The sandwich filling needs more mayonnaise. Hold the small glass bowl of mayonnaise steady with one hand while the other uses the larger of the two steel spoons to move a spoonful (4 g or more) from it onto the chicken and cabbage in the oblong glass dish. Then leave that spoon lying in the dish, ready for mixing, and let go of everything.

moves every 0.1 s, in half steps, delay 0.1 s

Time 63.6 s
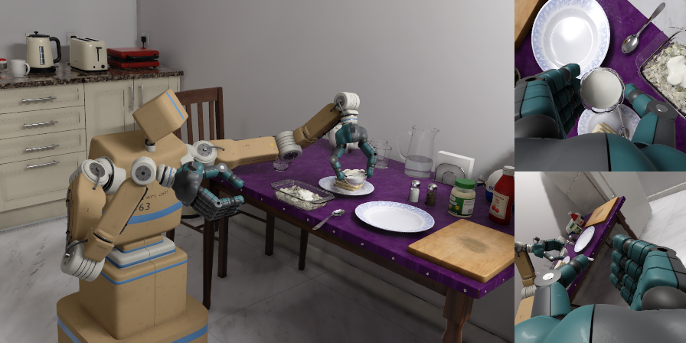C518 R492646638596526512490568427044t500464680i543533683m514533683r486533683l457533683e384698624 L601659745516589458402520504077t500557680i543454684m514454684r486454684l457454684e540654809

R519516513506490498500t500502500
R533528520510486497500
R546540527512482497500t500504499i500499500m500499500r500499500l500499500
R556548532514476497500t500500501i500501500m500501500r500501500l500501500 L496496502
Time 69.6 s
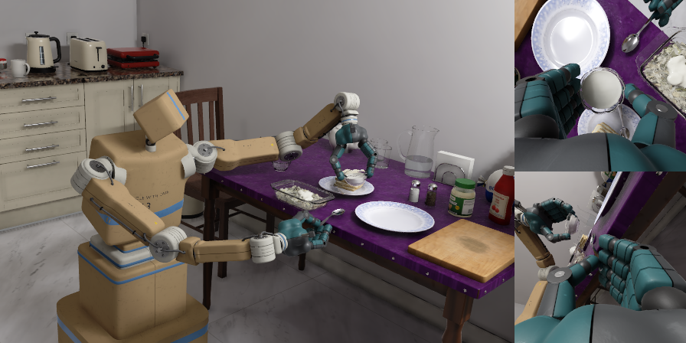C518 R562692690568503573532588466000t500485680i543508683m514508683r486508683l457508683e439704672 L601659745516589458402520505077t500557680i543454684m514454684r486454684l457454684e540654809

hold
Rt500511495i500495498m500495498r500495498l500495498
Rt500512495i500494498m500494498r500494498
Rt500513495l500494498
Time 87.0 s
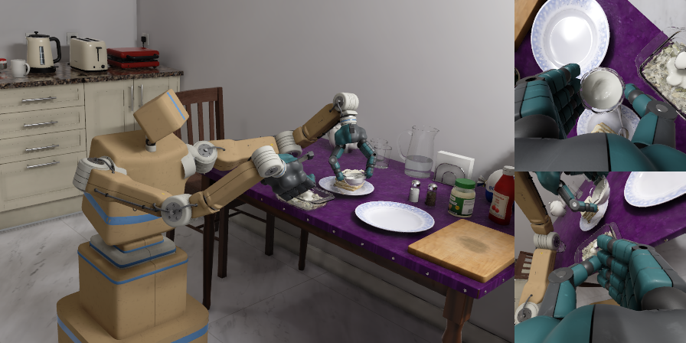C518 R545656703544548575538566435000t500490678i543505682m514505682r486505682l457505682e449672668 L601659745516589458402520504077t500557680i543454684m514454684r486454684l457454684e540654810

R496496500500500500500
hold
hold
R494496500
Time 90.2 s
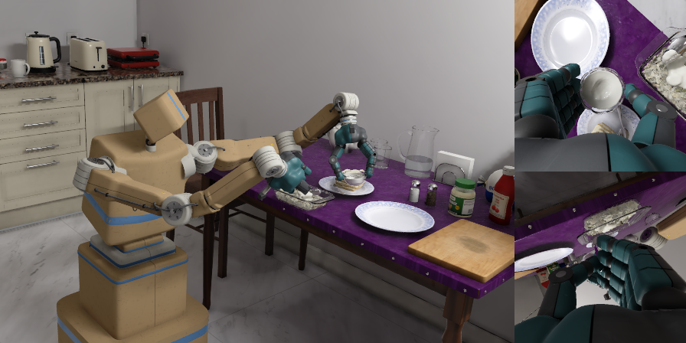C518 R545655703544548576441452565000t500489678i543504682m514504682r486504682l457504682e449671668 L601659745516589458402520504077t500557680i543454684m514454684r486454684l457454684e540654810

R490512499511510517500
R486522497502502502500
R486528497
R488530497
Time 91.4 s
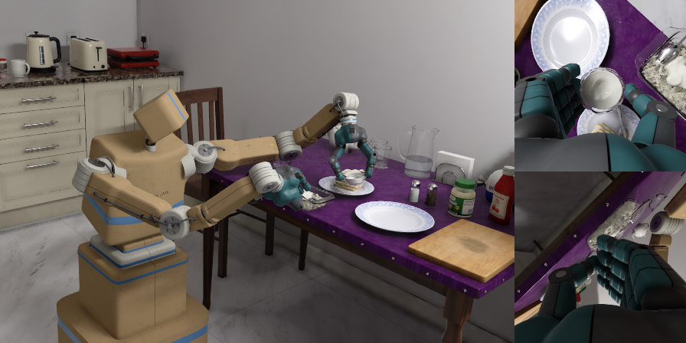C518 R544667704545547576461434564000t500489678i543504682m514504682r486504682l457504682e447684670 L601659745516589458402520504077t500557680i543454684m514454684r486454684l457454684e540654810

R500482506
R496474500502500498500
R492468495502500498500
R485466487
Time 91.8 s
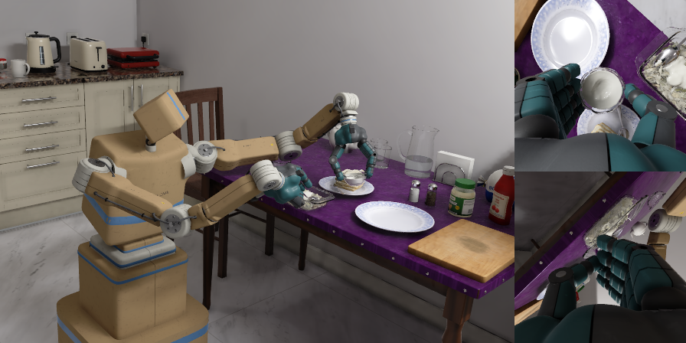C518 R545665705545546577460433563000t500489678i543504682m514504682r486504682l457504682e448682670 L601659745516589458402520504077t500557680i543454684m514454684r486454684l457454684e540654810

R483466483504500498500r500484491
R485472485
R489480489
R494488496
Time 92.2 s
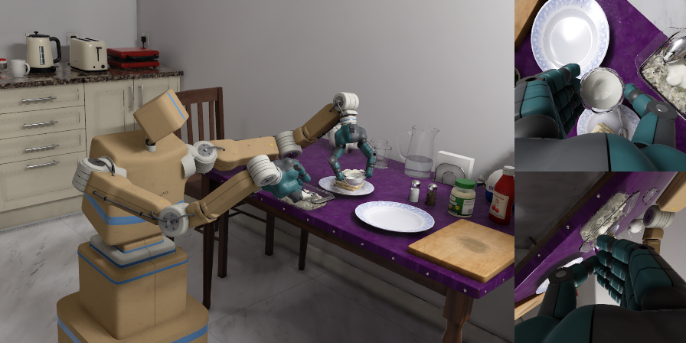C518 R543659702546544577460433562000t500489678i543504682m514504682r486504682l457504682e447680667 L601659745516589458402520504077t500557680i543454684m514454684r486454684l457454684e540654810

hold
hold
hold
hold
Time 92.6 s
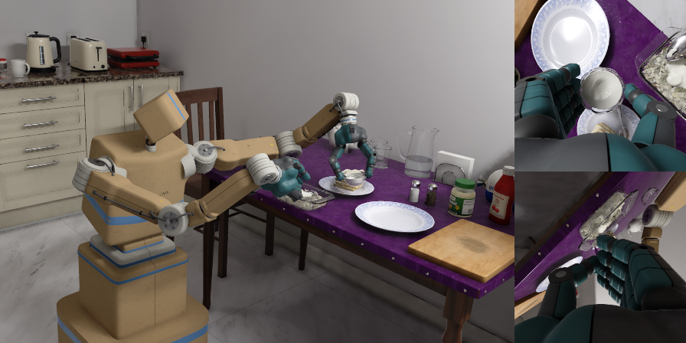C518 R542658701546544577460433562000t500489678i543504682m514504682r486504682l457504682e447679666 L601659745516589458402520504077t500557680i543454684m514454684r486454684l457454684e540654810

hold
hold
hold
hold
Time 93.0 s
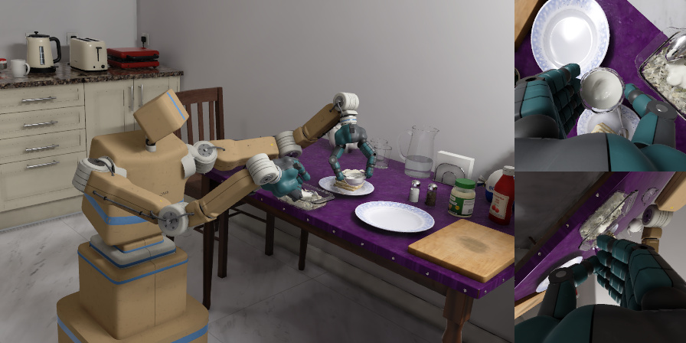C518 R542658701546544577460433562000t500489678i543504682m514504682r486504682l457504682e447679666 L601659745516589458402520504077t500557680i543454684m514454684r486454684l457454684e540654810

hold
hold
hold
hold
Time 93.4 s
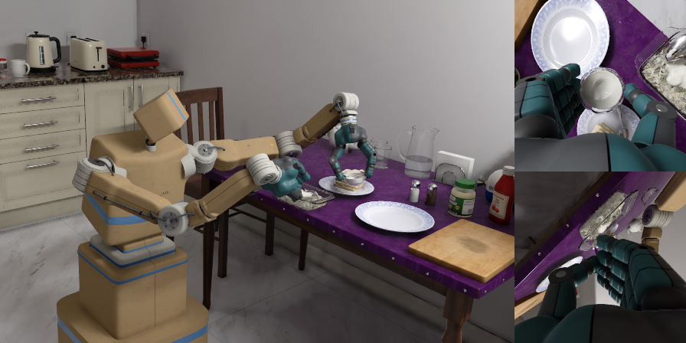C518 R542658701546544577460433562000t500489678i543504682m514504682r486504682l457504682e447679666 L601659745516589458402520504077t500557680i543454684m514454684r486454684l457454684e540654810

hold
hold
hold
hold
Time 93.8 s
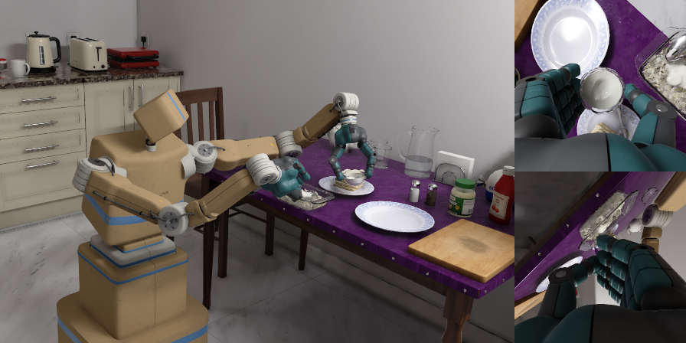C518 R542658701546544577460433562000t500489678i543504682m514504682r486504682l457504682e447679666 L601659745516589458402520504077t500557680i543454684m514454684r486454684l457454684e540654810

hold
hold
hold
hold
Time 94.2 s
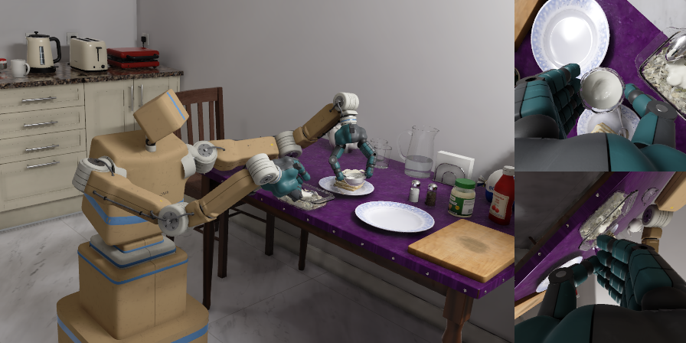C518 R542658701546544577460433562000t500489678i543504682m514504682r486504682l457504682e447679666 L601659745516589458402520504077t500557680i543454684m514454684r486454684l457454684e540654810

hold
hold
hold
hold
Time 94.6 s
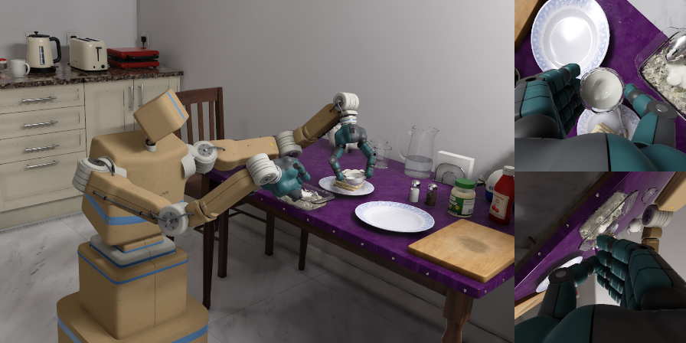C518 R542658701546544577460433562000t500489678i543504682m514504682r486504682l457504682e447679666 L601659745516589458402520504077t500557680i543454684m514454684r486454684l457454684e540654810

hold
hold
hold
hold
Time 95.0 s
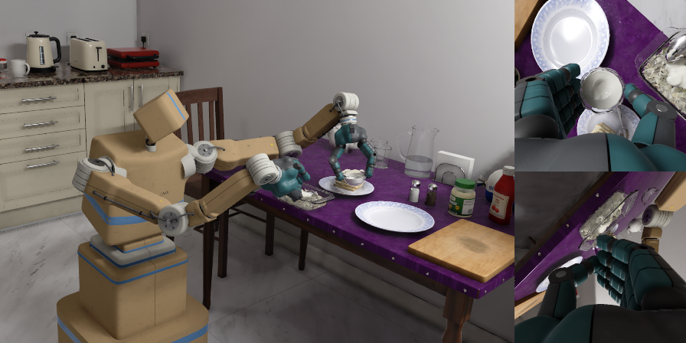C518 R542658701546544577460433562000t500489678i543504682m514504682r486504682l457504682e447679666 L601659745516589458402520504077t500557680i543454684m514454684r486454684l457454684e540654810

hold
hold
hold
hold
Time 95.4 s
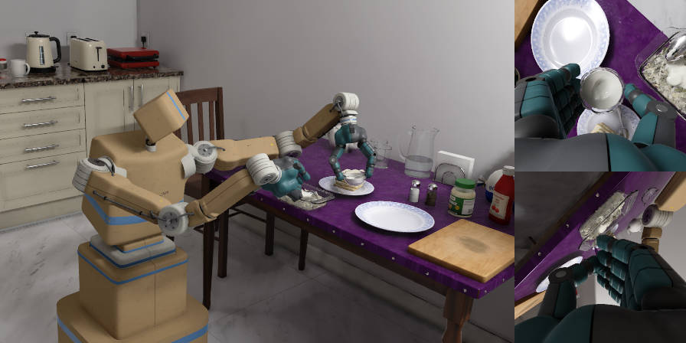C518 R542658701546544577460433562000t500489678i543504682m514504682r486504682l457504682e447679666 L601659745516589458402520504077t500557680i543454684m514454684r486454684l457454684e540654810

hold
hold
hold
hold
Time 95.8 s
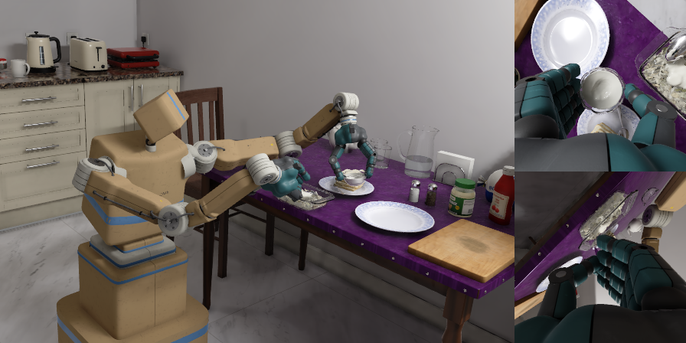C518 R542658701546544577460433562000t500489678i543504682m514504682r486504682l457504682e447679666 L601659745516589458402520504077t500557680i543454684m514454684r486454684l457454684e540654810

hold
hold
hold
hold
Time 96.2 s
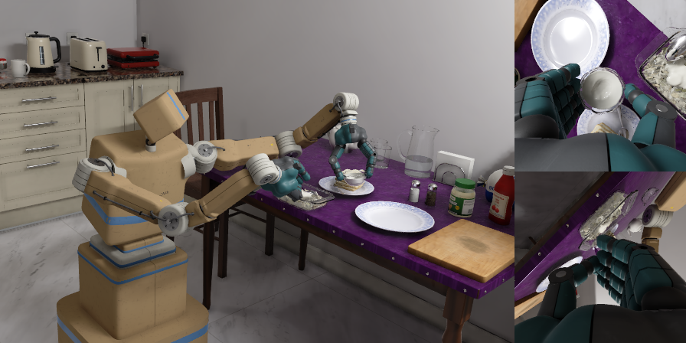C518 R542658701546544577460433562000t500489678i543504682m514504682r486504682l457504682e447679666 L601659745516589458402520504077t500557680i543454684m514454684r486454684l457454684e540654810

hold
hold
hold
hold
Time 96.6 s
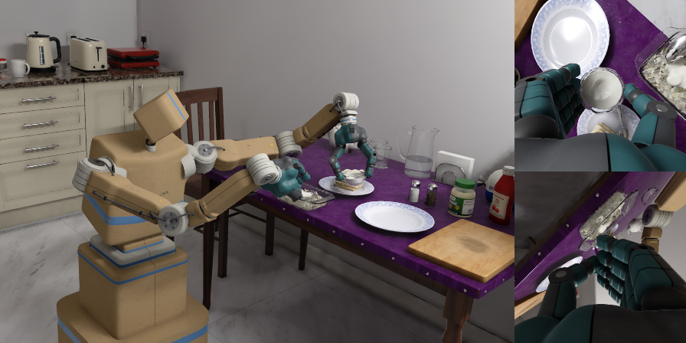C518 R542658701546544577460433562000t500489678i543504682m514504682r486504682l457504682e447679666 L601659745516589458402520504077t500557680i543454684m514454684r486454684l457454684e540654810

R496496500480482465500
R496496500459462431500
R496496500450454417500
R496496500450456417500
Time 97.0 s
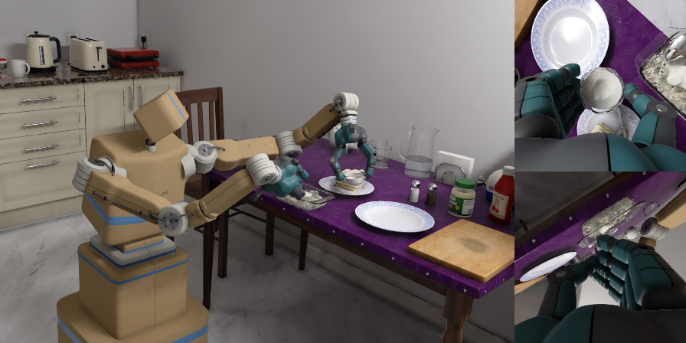C518 R542658701546544578437455563000t500489678i543504682m514504682r486504682l457504682e447679666 L601659745516589458402520504077t500557680i543454684m514454684r486454684l457454684e540654810

R496496500450456417500
R496496502450456417500
R496496502450454417500
R496496500450454417500
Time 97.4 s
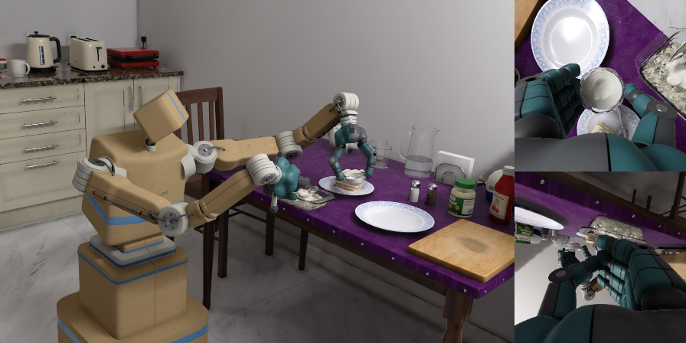C518 R542658701546544577411524539000t500489678i543504682m514504682r486504682l457504682e447679666 L601659745516589458402520504077t500557680i543454684m514454684r486454684l457454684e540654810

R496496500450456417500
R496496500450456417500
R496496502450454417500
R496496500450456417500
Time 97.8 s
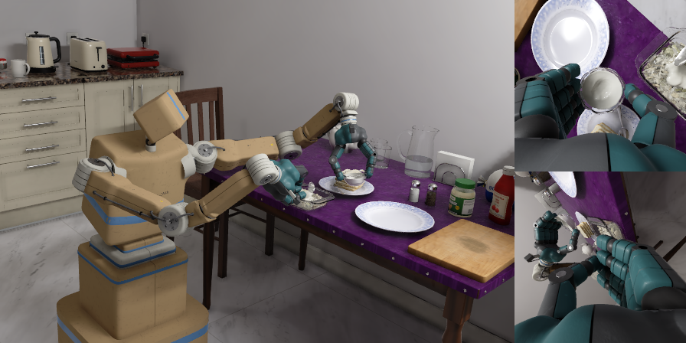C518 R542658701546544577439579492000t500489678i543504682m514504682r486504682l457504682e447679666 L601659745516589458402520504077t500557680i543454684m514454684r486454684l457454684e540654810

R496496500450456417500
R496498500455458421500
R498502502474472448500
R500512504498486476500
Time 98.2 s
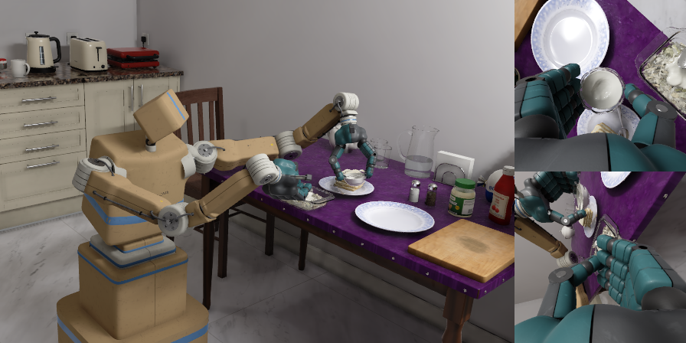C518 R542658701546543578502587450000t500489678i543504682m514504682r486504682l457504682e447679666 L601659745516589458402520504077t500557680i543454684m514454684r486454684l457454684e540654810

R503526508515490487500
R505540510523488486500
R507546510527486484500
R507546510527486484500
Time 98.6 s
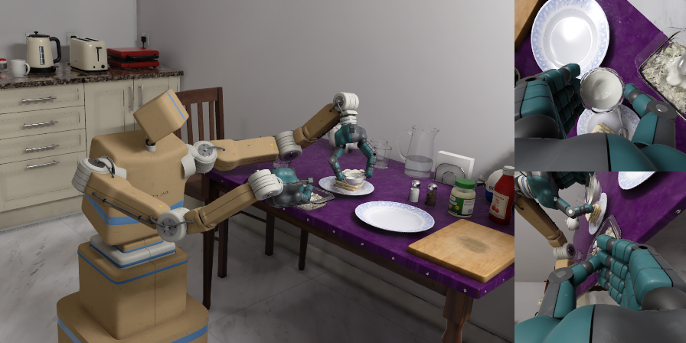C518 R544664702543531585520588457000t500489678i543504682m514504682r486504682l457504682e445685667 L601659745516589458402520504077t500557680i543454684m514454684r486454684l457454684e540654810

R505540510521490487500
R503532508515494491500
R498524504508496495500
R494520502
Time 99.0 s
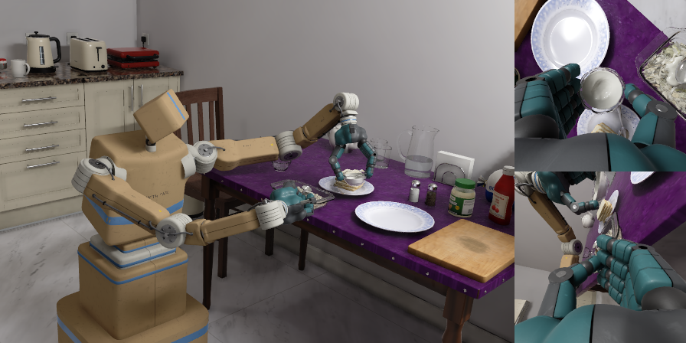C518 R546673704538513592532591474000t500489678i543504682m514504682r486504682l457504682e445691669 L601659745516589458402520504077t500557680i543454684m514454684r486454684l457454684e540654810

R494512502
R496506502
R496500500
hold
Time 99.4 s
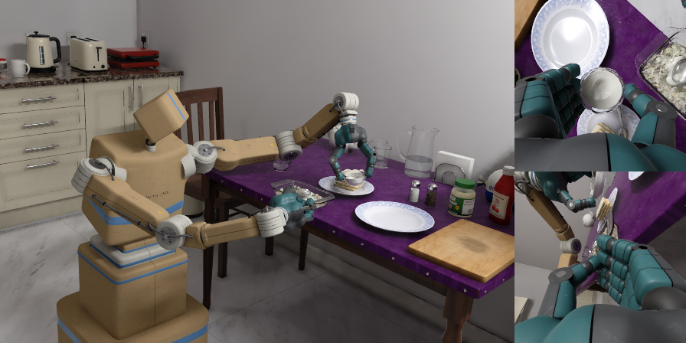C518 R546676705537511592533591475000t500489678i543504682m514504682r486504682l457504682e444692670 L601659745516589458402520504077t500557680i543454684m514454684r486454684l457454684e540654810

hold
Rt500515494r500485492
Rt500507497i500496498m500496498r500492496l500496498
Rt500499500i500501500m500501500r500501500l500501500
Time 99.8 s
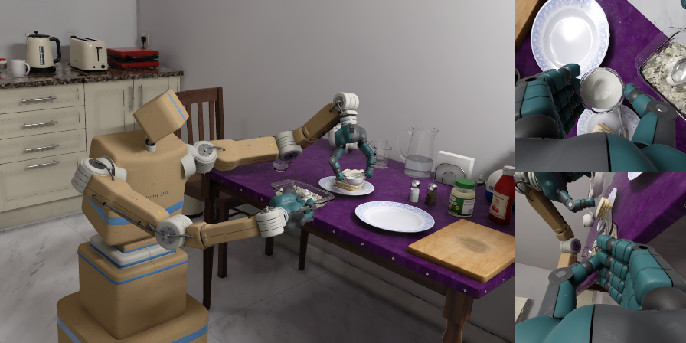C518 R546676704537512592532591475000t500489678i543504682m514504682r486504682l457504682e444692670 L601659745516589458402520504077t500557680i543454684m514454684r486454684l457454684e540654810

hold
Rt500498500i500502500m500502500r500502500l500502500
Rt500498500i500502500m500502500r500502500l500502500
Rt500497500i500503500m500503500r500503500l500503500
